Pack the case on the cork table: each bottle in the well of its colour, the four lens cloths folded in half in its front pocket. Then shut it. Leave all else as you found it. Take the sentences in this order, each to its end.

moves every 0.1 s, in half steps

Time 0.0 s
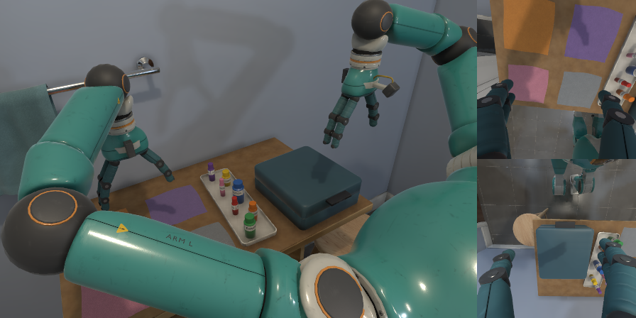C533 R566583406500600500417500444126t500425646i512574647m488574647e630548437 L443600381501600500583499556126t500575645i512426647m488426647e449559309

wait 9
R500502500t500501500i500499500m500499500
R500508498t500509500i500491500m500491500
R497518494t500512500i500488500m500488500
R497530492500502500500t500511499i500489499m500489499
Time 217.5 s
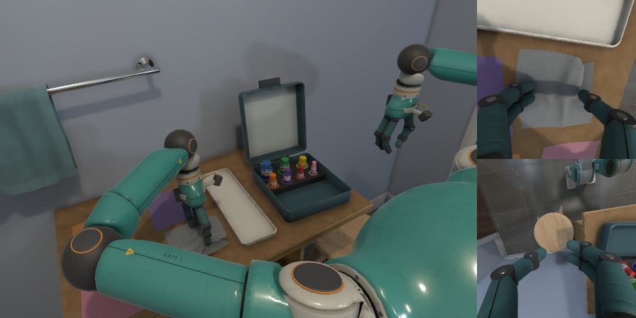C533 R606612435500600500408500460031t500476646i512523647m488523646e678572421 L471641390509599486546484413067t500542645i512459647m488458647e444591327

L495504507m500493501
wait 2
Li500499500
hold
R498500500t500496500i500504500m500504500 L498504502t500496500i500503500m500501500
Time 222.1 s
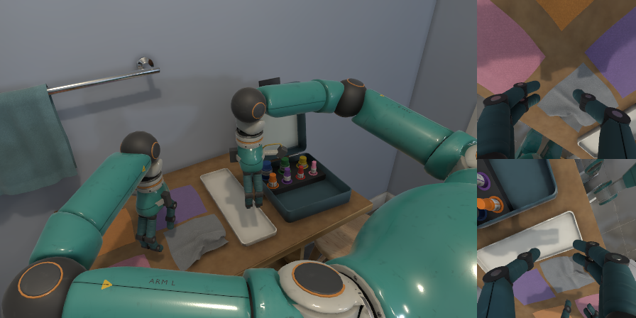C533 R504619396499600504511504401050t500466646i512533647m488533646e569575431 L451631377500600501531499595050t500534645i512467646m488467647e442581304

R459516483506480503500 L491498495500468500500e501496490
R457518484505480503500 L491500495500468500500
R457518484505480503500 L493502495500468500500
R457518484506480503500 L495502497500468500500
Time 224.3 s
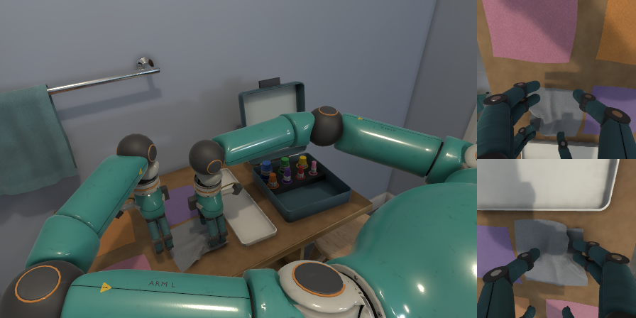C533 R478638387491599513546516413050t500466646i512533647m488533646e550584412 L449632376500600501453499588050t500534645i512467646m488467647e442581302

R500510502
R500508500
hold
hold
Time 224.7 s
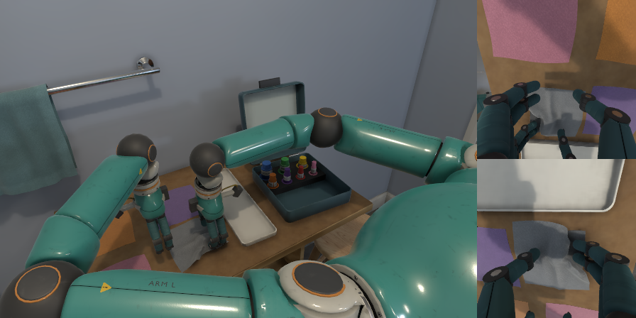C533 R478640387491599513546516413050t500466646i512533647m488533646e550585412 L449632376500600501453499588050t500534645i512467646m488467647e442581302

hold
R498500500
R498502502
R500504502
R500504500
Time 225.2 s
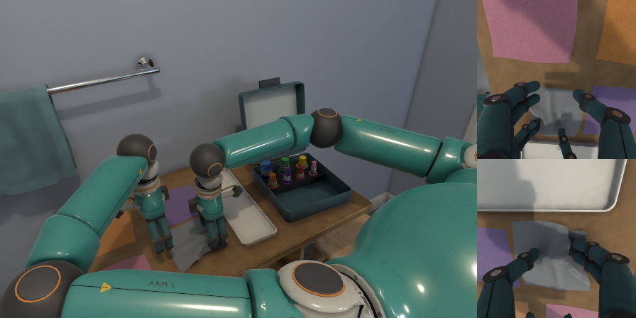C533 R478641387491599513546516413050t500466646i512533647m488533646e550585412 L449632376500600501453499588050t500534645i512467646m488467647e442581302

R500504500
R500504500
R500504500
R498504500
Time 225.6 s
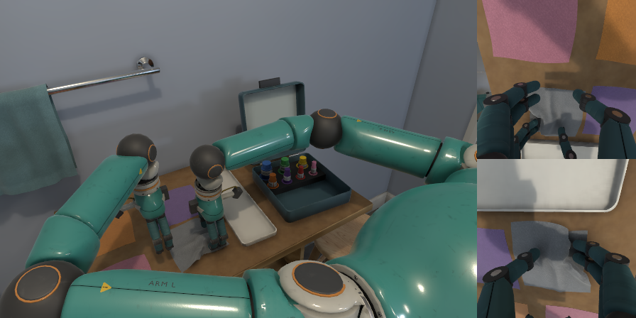C533 R478641387491599513546516413050t500466646i512533646m488533646e550586412 L449632376500600501453499588050t500534645i512467646m488467647e442581302

R498504500
hold
R500504500
R502504500
R504504499
R508504497
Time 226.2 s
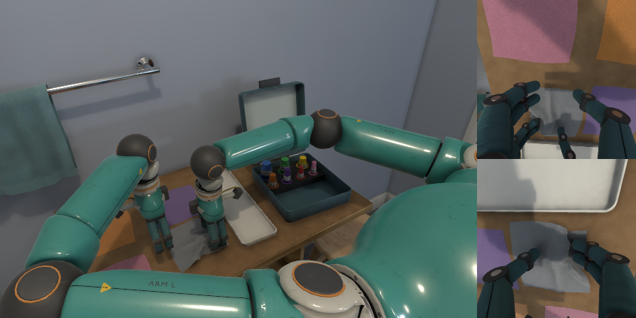C533 R478642387491599513546515413049t500466646i512532646m488533646e550586413 L449632376500600501453499588050t500534645i512467646m488467647e442581302

R510504497i500501501
R511504494
R513506494i500503501
R513506494i500505501
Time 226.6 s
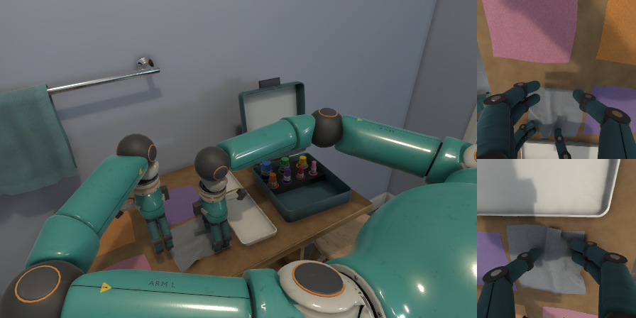C533 R480642386491599513546516413047t500466646i512529646m488532646e551586414 L449632376500600501453499588050t500534645i512467646m488467647e442581302

R513506492m500502501
R513506492i500507501
R513506492m500503501
R511506494i500508502m500504501
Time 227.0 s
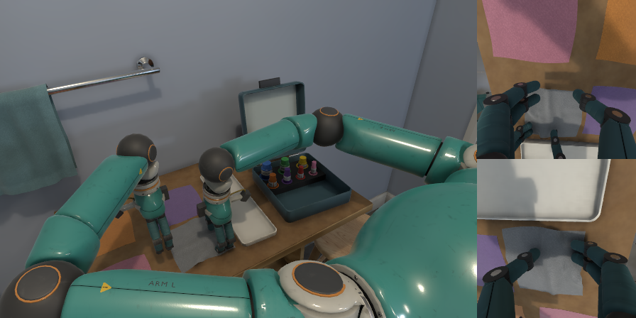C533 R483642384491599513546516413047t500466646i512530646m488531646e552586415 L449632376500600501453499588050t500534645i512467646m488467647e442581302

R509506495i500509502m500505501
R509506495
Ri500510502m500505501
Rm500505501
Ri500510501
Ri500510501
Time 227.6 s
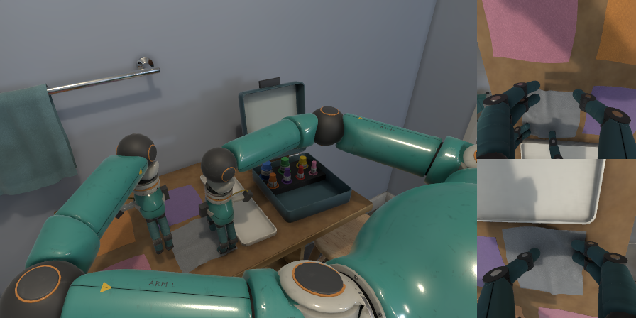C533 R484641384491599513546516412049t500466646i512532647m488533647e552586416 L449632376500600501453499588050t500534645i512467646m488467647e442581302

Ri500511501
hold
Rm500505500
R504504497i500510501 L504502501
R504498497i500510501 L508504501
R502492500500498498500 L512506502
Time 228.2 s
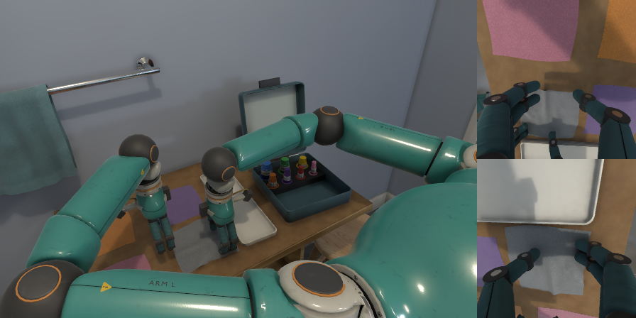C533 R484641384491599513546515413055t500466646i512539647m488537647e553586416 L450633376500600501453499588050t500534645i512467646m488467647e442581302

R501490504m500498500 L515506504
R499492508497500496500i500496500m500497500 L515506506
R497494510493500495500i500492499m500496500 L517508504498500498500
R498498512493500495500 L517508504
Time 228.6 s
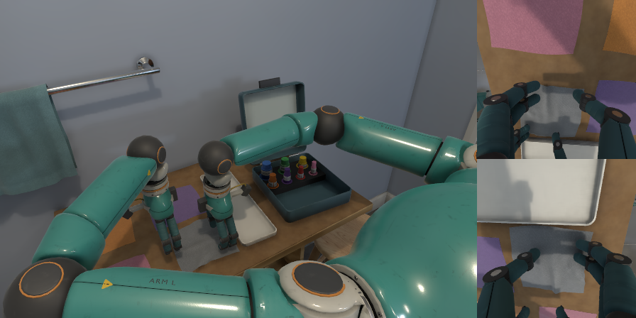C533 R484639386494599509547511412052t500466646i512536647m488534647e553585416 L454634377500600500453500588050t500534645i512467646m488467647e442581304

R498500514493500495500 L517508504
R500500514493498495500i500498500 L517508504
R500500514493500495500 L517508504
R498500514493500495500 L515510504
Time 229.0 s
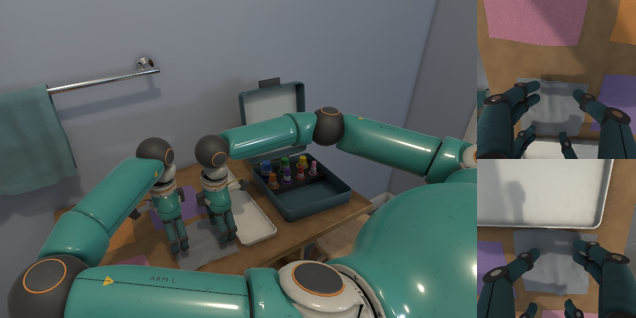C533 R484639389498600504548505412050t500466646i512533647m488533647e553586417 L458636378500600500453500588050t500534645i512467646m488467647e442582306

R498500512493500495500 L511512505
R497502510494500497500 L506514503
R499506510495500497500 L504516501
R499510508 L504516501
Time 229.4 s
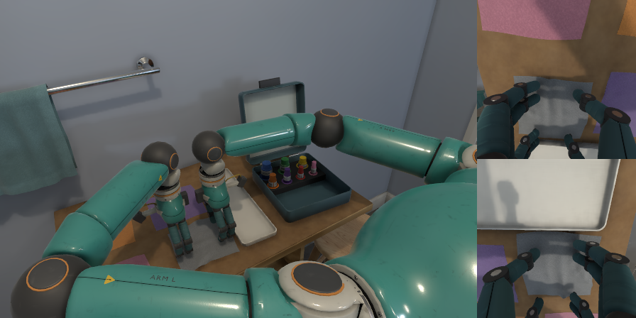C533 R484640391501600500548499412050t500466646i512533647m488533647e553588417 L459639379500600499453501588050t500534645i512467646m488467647e442583307

R499514504 L502514502
R500512502 L500512500
R500508502 L500508500
hold
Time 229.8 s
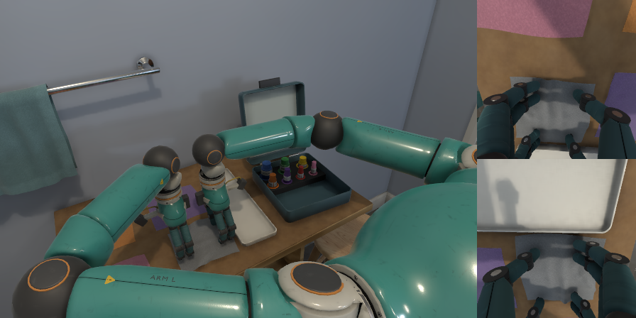C533 R484642392501600500548499412050t500466646i512533647m488533647e553589417 L459641379500600500453500588050t500534645i512467646m488467647e442584307

hold
hold
R500504500 L500502500
R500506500 L500506500
R500508500 L500508500
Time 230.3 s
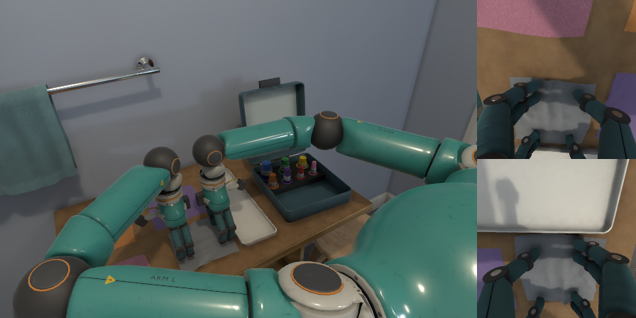C533 R484643391501600500548499412050t500466646i512533647m488533647e553589417 L459642379500600499453501588050t500534645i512467646m488467647e442584307

R500510500 L500508500
L500508500
L500510500
hold
L500510502500498500500
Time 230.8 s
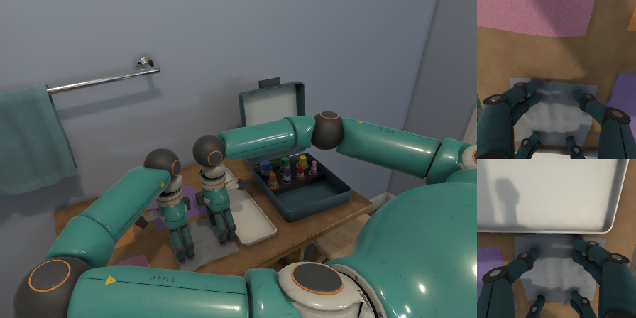C533 R484643391501600500548499412050t500465646i512533647m488533646e553590417 L459643379500600499453501588050t500534645i512467646m488467646e441585307

Rt500501500m500501500 L500508502
L500508500500500500500
Li500499501
R500508500
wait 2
L500508502t500499500i500501500m500501500
R498508502t500505499i500497500m500497500 L498508502t500495499i500503500m500503500
Rt500508498i500494499m500495499 L499508504t500492498i500506499m500506499
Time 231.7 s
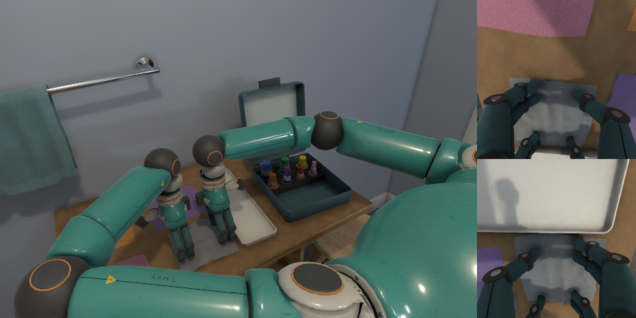C533 R484643391501600500548499412048t500467645i512533646m488533646e553590417 L459643379500600499453501588048t500532645i512467646m488467646e441585307

R497510505t500508498m500494499 L497508505
R495508507500500500500t500506499i500493499m500493499 L497506506t500494499i500507499m500507499
R495508509t500504500i500493500 L495506507i500507500m500507500
R497508506t500504500i500492500m500495500 L495508507t500497500
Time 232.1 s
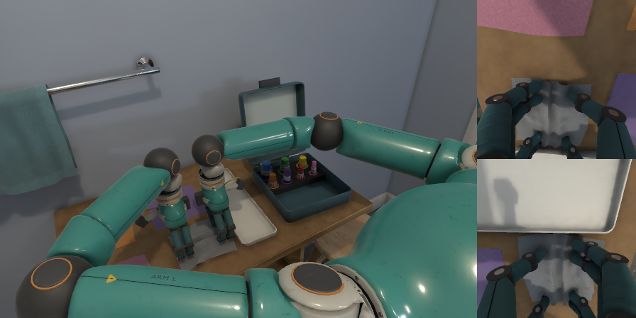C533 R483643392501600499548498412036t500475644i512531646m488527645e553590417 L459643379501600499453502588036t500525644i512471646m488472646e441585308

R497508506m500496500 L495508507t500497500i500506500m500506500
R497510508t500503500i500491499m500496500 L495508507t500497500i500507499m500506499
R495510509t500503500 L495508509t500497500i500507499m500506499
R495510511i500490499m500497500 Li500507499m500506499
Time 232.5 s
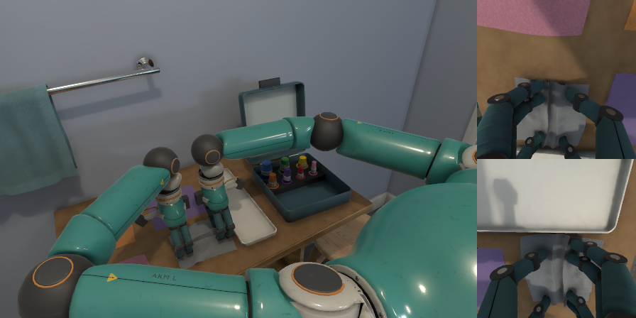C533 R483643393502600499548498412029t500479644i512528646m488522645e553590417 L459643380501600498452502588030t500521644i512474645m488475645e441585309

Rt500502500i500490499 L495508507t500498500i500507500
R497510508t500502500m500497500 L495508507t500498500m500505500
Rt500502500i500492500 Lt500498500i500506500
Rt500503500i500494500m500496500 Lt500498500i500507499m500504500
